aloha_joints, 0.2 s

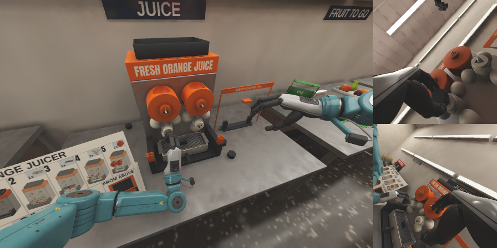R joints 78 75 -63 106 138 -42 -54, 505 -228 342, 26 51 -82, 37 73 58, 57, tips 16 11 124, 24 82 125, 6 83 125. L joints 48 17 -91 87 -84 -99 91, 533 89 201, 94 35 0, -6 16 -99, 38, tips 15 -20 124, 23 -72 126, 6 -72 125. Torso joints 279. Base. Head 3 39. Camera 165 4 594, 77 4 -63, 5 -100 0
[0.841, 0.305, -1.583, 1.520, -1.463, -1.736, 1.582, 0.39, 0.015, -0.020, 0.124, 0.023, -0.072, 0.126, 0.006, -0.072, 0.125, 1.365, 1.301, -1.102, 1.852, 2.409, -0.732, -0.944, 0.59, 0.016, 0.011, 0.124, 0.024, 0.082, 0.125, 0.006, 0.083, 0.125, 0.279, 0.000, 0.000, 0.000, 0.048, 0.687]

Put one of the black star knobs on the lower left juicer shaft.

[0.849, 0.305, -1.574, 1.500, -1.453, -1.722, 1.601, 0.23, 0.016, -0.038, 0.120, 0.022, -0.064, 0.124, 0.006, -0.064, 0.123, 1.365, 1.301, -1.102, 1.853, 2.409, -0.731, -0.944, 0.59, 0.015, 0.010, 0.124, 0.024, 0.082, 0.125, 0.006, 0.083, 0.125, 0.279, 0.000, 0.000, 0.000, 0.046, 0.687]
